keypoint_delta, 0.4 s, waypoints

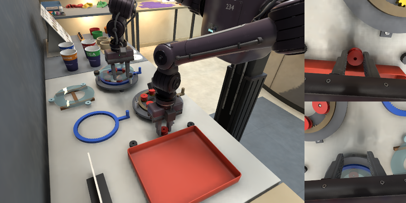R -133 401 740, -1 100 0, -91 0 -42, 47. L 47 487 495, 0 100 0, 90 0 43, 31. Base. Camera 519, 1 59 81, 100 -1 0

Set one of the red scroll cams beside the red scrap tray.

R616509486500499501500499499 L501502500485501494511500507 B500500500
